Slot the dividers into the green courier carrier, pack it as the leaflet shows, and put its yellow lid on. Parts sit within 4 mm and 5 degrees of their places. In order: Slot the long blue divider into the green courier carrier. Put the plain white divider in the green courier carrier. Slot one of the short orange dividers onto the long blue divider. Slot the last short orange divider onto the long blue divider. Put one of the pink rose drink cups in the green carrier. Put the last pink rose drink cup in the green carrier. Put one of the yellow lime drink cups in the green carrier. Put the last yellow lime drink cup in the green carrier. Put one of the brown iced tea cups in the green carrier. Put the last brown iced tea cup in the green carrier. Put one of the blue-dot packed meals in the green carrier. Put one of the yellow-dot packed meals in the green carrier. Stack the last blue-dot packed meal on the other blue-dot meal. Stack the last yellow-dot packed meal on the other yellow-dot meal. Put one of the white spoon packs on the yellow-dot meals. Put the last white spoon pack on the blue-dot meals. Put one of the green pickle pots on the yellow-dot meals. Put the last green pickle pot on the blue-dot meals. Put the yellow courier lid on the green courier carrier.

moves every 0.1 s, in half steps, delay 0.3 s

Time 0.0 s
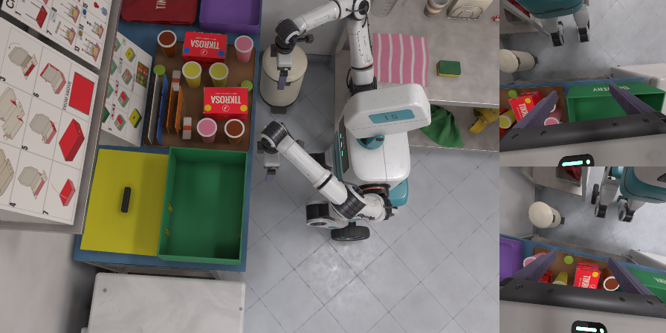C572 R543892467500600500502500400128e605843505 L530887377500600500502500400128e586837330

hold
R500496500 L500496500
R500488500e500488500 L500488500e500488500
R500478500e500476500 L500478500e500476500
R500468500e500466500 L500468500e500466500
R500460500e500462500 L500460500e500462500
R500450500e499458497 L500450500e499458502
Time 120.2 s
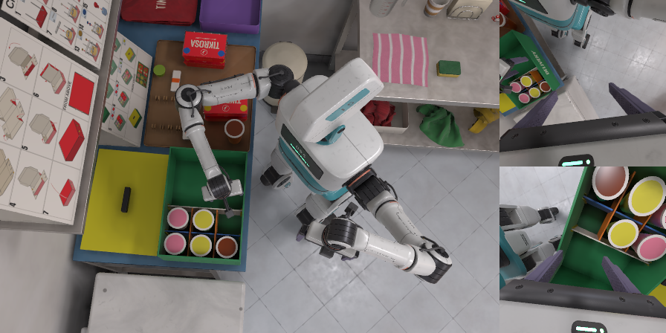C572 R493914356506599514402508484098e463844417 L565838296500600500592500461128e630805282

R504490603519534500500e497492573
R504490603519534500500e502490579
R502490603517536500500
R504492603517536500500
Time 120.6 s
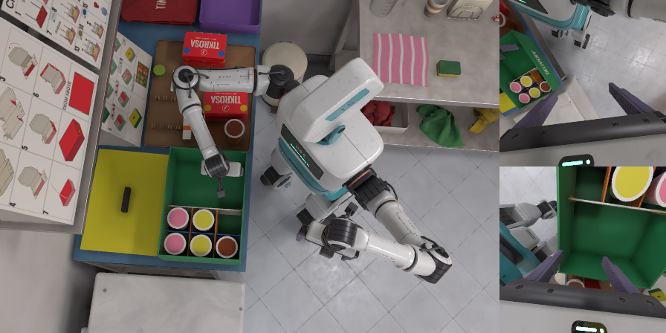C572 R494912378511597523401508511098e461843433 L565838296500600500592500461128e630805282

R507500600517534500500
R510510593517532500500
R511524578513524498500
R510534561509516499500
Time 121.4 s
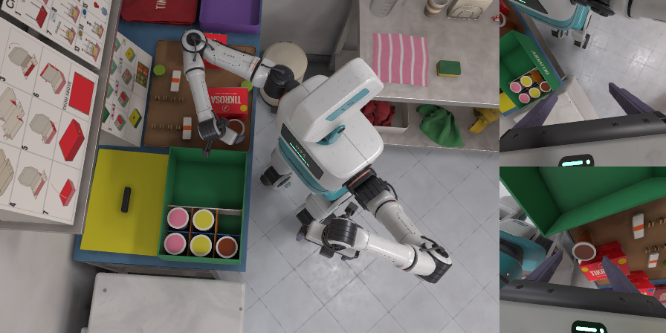C572 R497916418524591534417501556098e467848469 L565838297500600500592500461128e630805282

hold
hold
R504520508502500501500
R507540515501500503500
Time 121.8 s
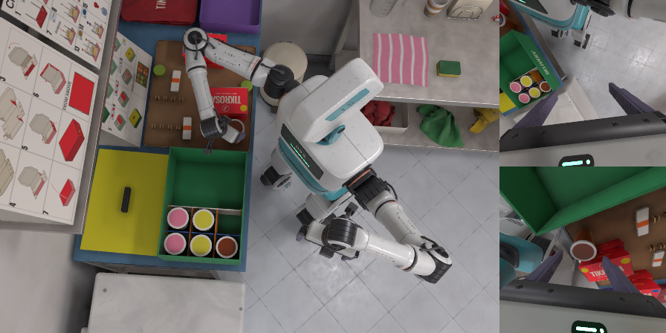C572 R498918420524591535417501555098e468848470 L565838297500600500592500461128e630805282

R510550519
R510548519
R510538514e504508506
R507528509500500500475
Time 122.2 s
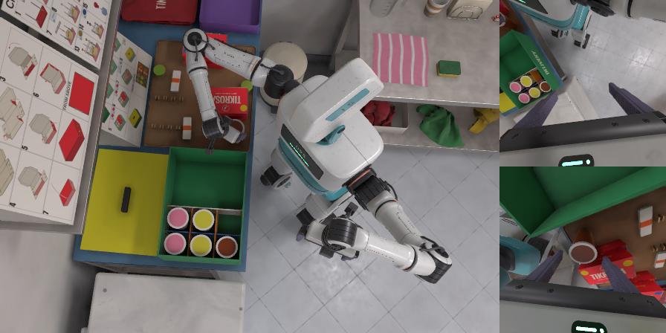C572 R499924422523590536417499555098e468850470 L565838296500600500592500461128e630805282

R504516506
hold
hold
R500500500
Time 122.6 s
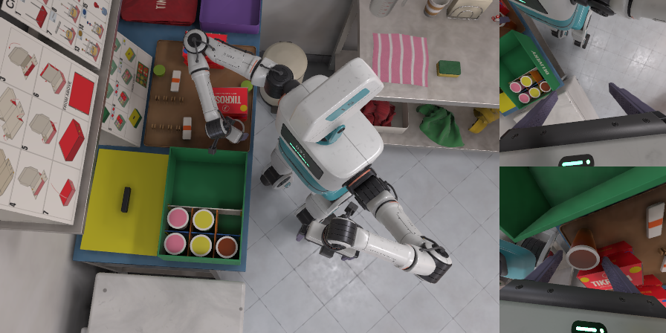C572 R501932425523590536417499555097e469853472 L565838296500600500592500461128e630805282

hold
R500500500500500500493
R500500500500500500504
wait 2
R496472499
R495442496
R494416494
R494398492
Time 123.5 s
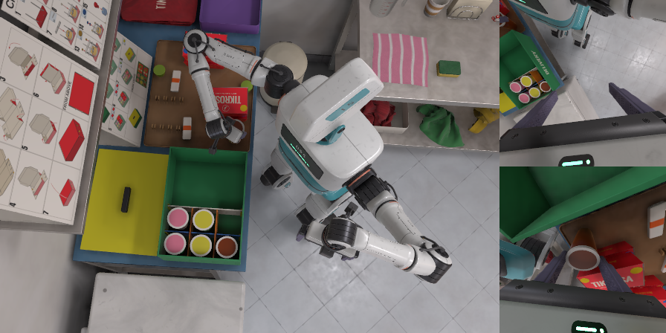C572 R501932425523590536417499555078e469852472 L565838297500600500592500461128e630805282

R500390487
R505394480e494454481
R505402462e486448457
R502412441500504500500e482450438
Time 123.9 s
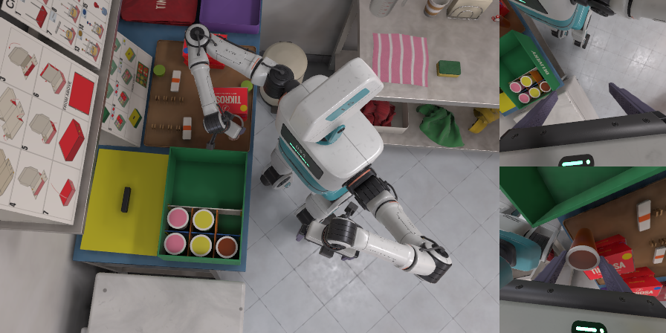C572 R500912423523591535417500556078e470846473 L565838297500600500592500461128e630805282

R498428421500514500500e481456428
R497446408501520498500e484460418
R496464399501522498500e488466415
R495478394500522500500
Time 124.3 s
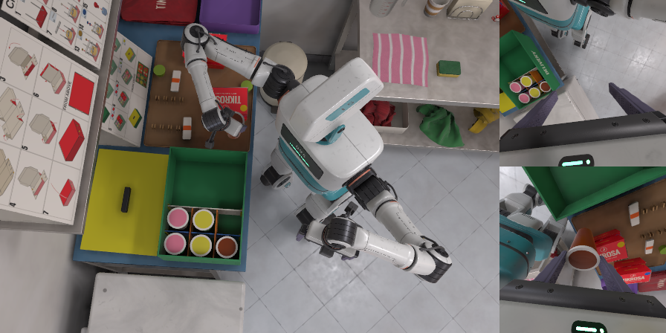C572 R501892414524591535418499558078e466835461 L565837297500600500592500460128e630805282

R496490390497520501500
R497498389497518501500
R495500388499518502500
R493502389499518502500
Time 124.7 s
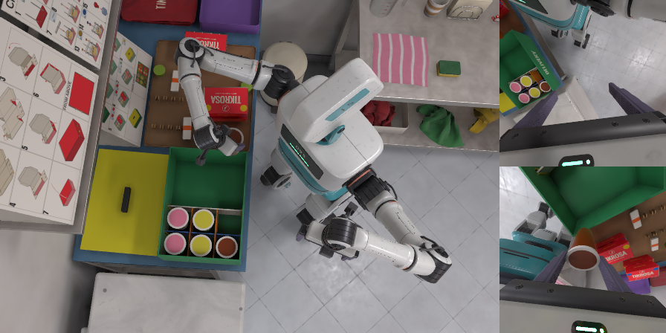C572 R500884391530590531429500570078e464829441 L565838297500600500592500461128e630805282

R493502389498516499500
R495504390498512499500
R495506390497512501500
R494508392497514501500
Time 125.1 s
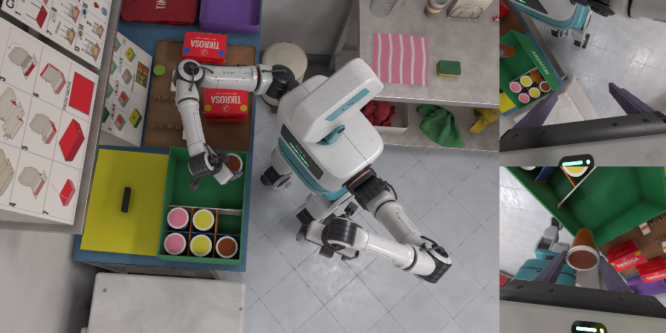C572 R499884370533590528437499578078e465828425 L565838296500600500592500461128e630805282

R492510402497516501500
R493516417499518502500
R495520441499516502500
R495520466497510501500
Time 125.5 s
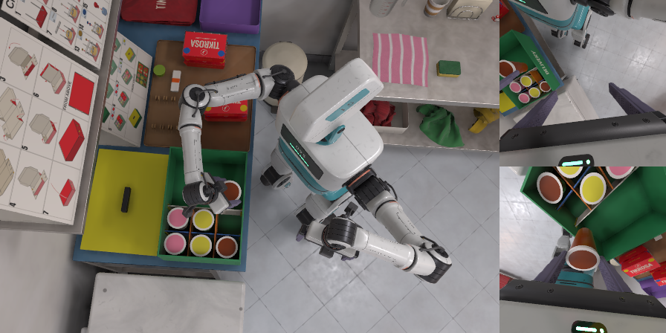C572 R498885346536590524445500584078e471830405 L565838296500600500592500461128e630805282

R496514486
R497504497500502500500
hold
hold
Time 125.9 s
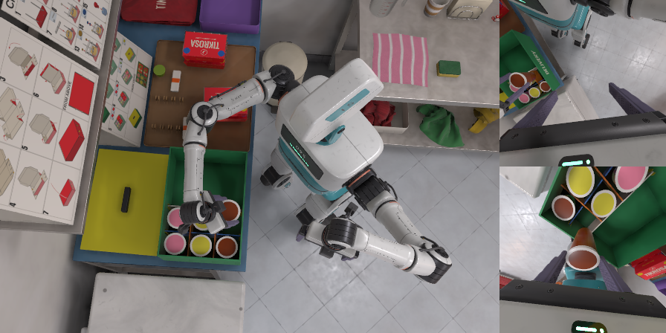C572 R497889332538591519455500589078e476833394 L565838296500600500592500461128e630805282

R502516501
R502534501501500498500
R500552500
R498562499e494524500
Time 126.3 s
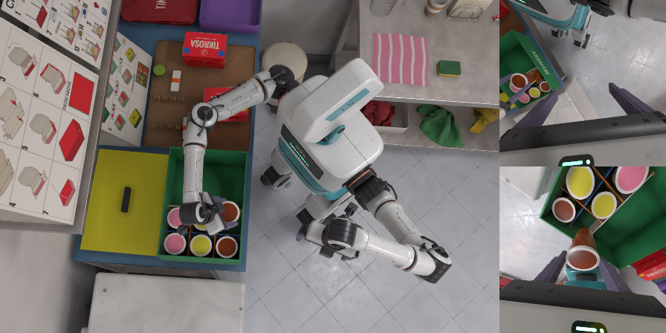C572 R497890332538591519455500589078e476833394 L565838296500600500592500461128e630805282

R500568500
R500568500
R499568502
R500568500
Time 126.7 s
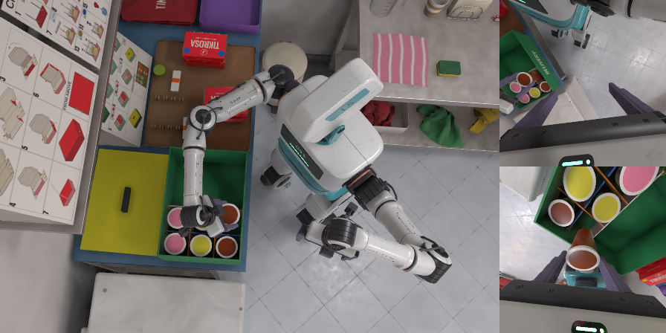C572 R497900332539590519455500589078e475838394 L565838296500600500592500460128e630805282

R500566500
R500564500
R500552500
R500540500
